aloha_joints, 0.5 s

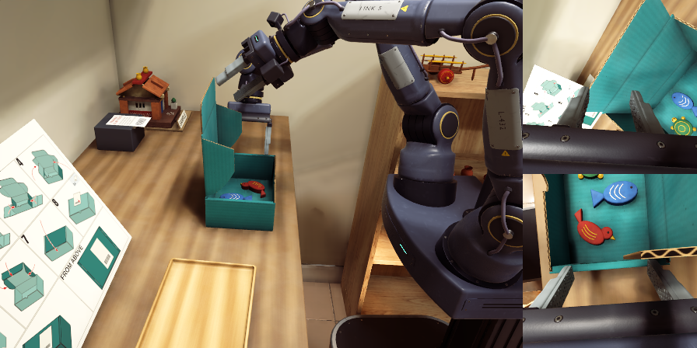R joints -25 44 -50 81 38 71 -115, 539 -195 915, 3 40 -92, 100 -7 0, 92. L joints -41 31 1 80 -57 47 -4, 582 -46 1129, 77 -9 -63, -61 -41 -68, 50. Torso joints 450. Base. Camera 567 791 1393, -6 -87 -49, -100 4 5
[-0.712, 0.546, 0.013, 1.400, -0.994, 0.825, -0.062, 0.46, -0.440, 0.764, -0.865, 1.418, 0.667, 1.233, -2.011, 0.83, 0.450, 0.000, 0.000, 0.000]

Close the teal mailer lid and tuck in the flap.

[-0.694, 0.683, -0.014, 1.224, -1.208, 0.740, -0.416, 0.46, -0.440, 0.782, -0.864, 1.430, 0.667, 1.208, -2.012, 0.84, 0.449, 0.000, 0.000, 0.000]
